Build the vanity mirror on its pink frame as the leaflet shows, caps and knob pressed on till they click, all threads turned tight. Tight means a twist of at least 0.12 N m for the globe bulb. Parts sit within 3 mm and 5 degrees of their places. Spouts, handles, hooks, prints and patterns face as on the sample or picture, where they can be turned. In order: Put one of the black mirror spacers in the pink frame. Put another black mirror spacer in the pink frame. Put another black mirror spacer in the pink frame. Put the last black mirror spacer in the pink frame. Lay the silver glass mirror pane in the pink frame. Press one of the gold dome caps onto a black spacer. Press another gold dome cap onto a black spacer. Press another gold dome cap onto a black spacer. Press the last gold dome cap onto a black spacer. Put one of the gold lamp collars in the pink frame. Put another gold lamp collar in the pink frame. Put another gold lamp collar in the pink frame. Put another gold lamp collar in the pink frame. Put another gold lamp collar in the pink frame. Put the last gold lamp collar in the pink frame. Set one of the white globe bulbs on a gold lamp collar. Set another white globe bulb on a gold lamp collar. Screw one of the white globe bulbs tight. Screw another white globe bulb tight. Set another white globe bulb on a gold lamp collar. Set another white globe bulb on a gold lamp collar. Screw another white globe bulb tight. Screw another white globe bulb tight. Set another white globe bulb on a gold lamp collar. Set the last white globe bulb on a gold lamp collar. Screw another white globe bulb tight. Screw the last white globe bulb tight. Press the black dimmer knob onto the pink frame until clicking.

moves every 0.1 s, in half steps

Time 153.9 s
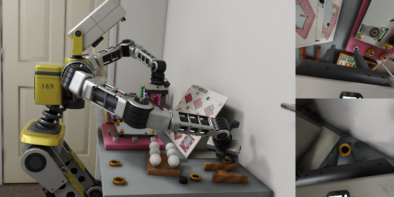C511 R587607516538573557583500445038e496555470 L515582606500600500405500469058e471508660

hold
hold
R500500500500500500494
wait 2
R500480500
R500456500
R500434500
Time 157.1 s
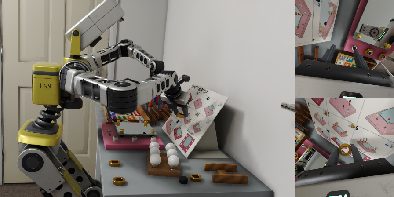C511 R542572548537573557583500445038e484541455 L512582605499600500405499469058e468508659

B455500501
B449500501
B452500501
B462500501
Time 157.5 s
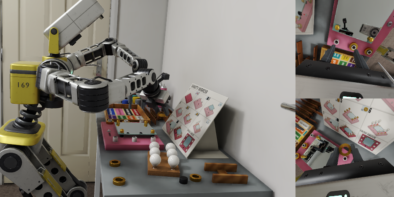C511 R519571544538573557583500445038e464541451 L489581601500600500405500469058e448508655

B477500501
hold
hold
hold
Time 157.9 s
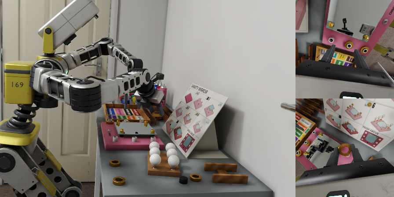C511 R515571543538573557583500445038e458541450 L486582600500600500405500469058e442508654

hold
hold
hold
R495504519500498500500 L505500519500494500500
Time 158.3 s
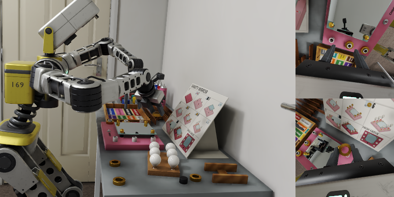C511 R516571543537573557583500445038e459541450 L486582601500600500405500469058e442508654

R487508544500496500500 L510500541500488500500
R481514575500492500500 L518500567500482500500
R476518594500490500500 L523500586500476500500
R473520604500488500500 L525500598500472500500
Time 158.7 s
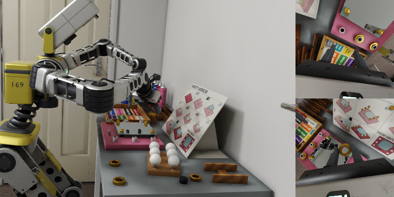C511 R512574558534573559586500449038e467543459 L490581614500600500410500457058e438510661

R472522605500488500500 L525500601500472500500
R472520605500488500500e545506582 L523502592500474500500e477508526
R473520607502488499500e541504585 L519502577500478500500
R473518607502490499500 L514498556502484499500
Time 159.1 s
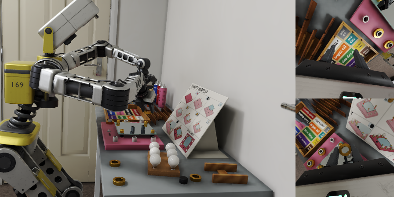C511 R506579584528573562591500458038e477545476 L495582635500600499421499439058e433512667

R472520605500490500500 L509500537502490499500
R474518595500490500500 L505500519
R477520583500490500500 L502500506501498502500
R483528562502492499500
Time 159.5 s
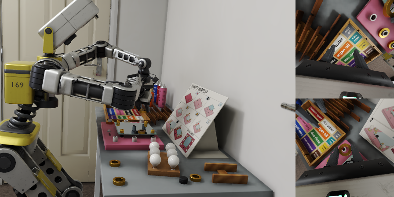C511 R500583604524573564594500465038e482548495 L496582638499600500423500436058e432513668

R489538540502494499500 L500500497500500500500
R495540519500496500500
R498534507
R500524500500498500500
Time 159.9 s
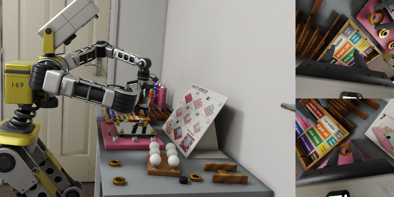C511 R499591608522573564595500468038e482552501 L496582638500600500423500436058e432513668

R500514500
R502508499
hold
R500502500
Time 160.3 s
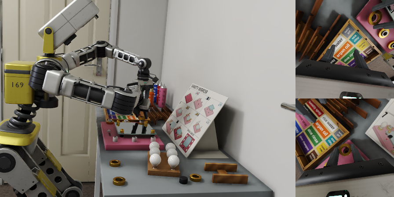C511 R499593608522573564595500468038e481554500 L496582638500600500423500436058e432513668

hold
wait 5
R503500500
hold
hold
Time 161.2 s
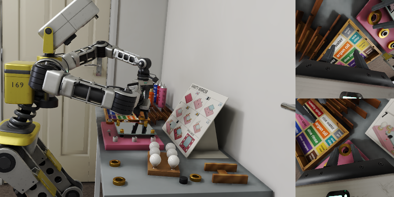C511 R500593608522573564595500468038e481554501 L496582638500600500423500436058e432513668

hold
R500504497
R501508494
R501510494
R500510497
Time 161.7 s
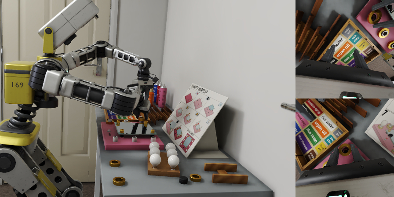C511 R500594607522573564595500468038e481554500 L496582638500600500423500436058e432513668

R500510500
R500510500
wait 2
R500506500
R499504498
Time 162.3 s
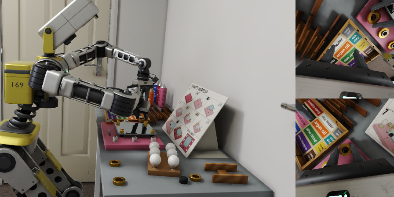C511 R500595607522573565595500468038e481555499 L496582638500600500423500436058e432513668

R497504500
hold
R497502500
R499504498
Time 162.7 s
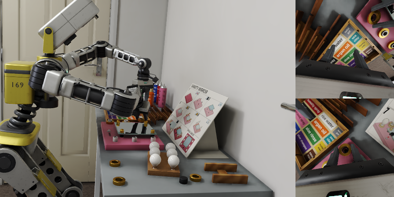C511 R499596607522573564595500468038e481555500 L496582638500600500423500436058e432513668

R500504500
hold
hold
hold
R500508500
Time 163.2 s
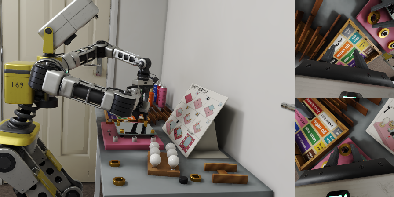C511 R499596607522573564595500468038e481555500 L496582638500600500423500436058e432513668

R500514500
R500514500
R502510499
R502508499e500498500
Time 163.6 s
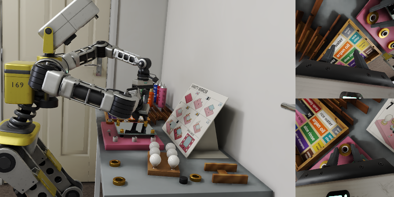C511 R499599607522573564595500468038e481557500 L496582638500600500423500436058e432513668

R502508499e501494502
Re500500500
hold
hold
